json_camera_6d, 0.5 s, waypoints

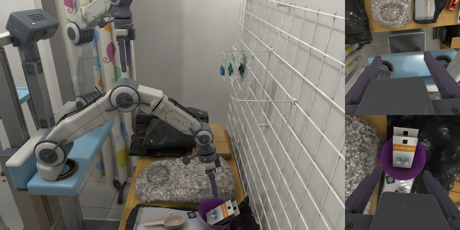R 160 277 1020, 22 87 44, 2 45 -89, 80. L -177 -190 1007, 0 89 45, -6 45 -89, 80. Camera 918, 0 -89 -45
{"right": {"position": [0.160, 0.277, 1.020], "rotation": [0.975, -0.208, -0.082, 0.021, 0.451, -0.892], "gripper": 0.080}, "left": {"position": [-0.177, -0.190, 1.007], "rotation": [0.998, 0.024, -0.052, -0.057, 0.450, -0.891], "gripper": 0.080}}

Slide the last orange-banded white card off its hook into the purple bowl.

{"right": {"position": [0.141, 0.264, 1.014], "rotation": [0.974, -0.210, -0.085, 0.021, 0.457, -0.889], "gripper": 0.080}, "left": {"position": [-0.176, -0.190, 1.007], "rotation": [0.998, 0.023, -0.052, -0.057, 0.450, -0.891], "gripper": 0.080}}
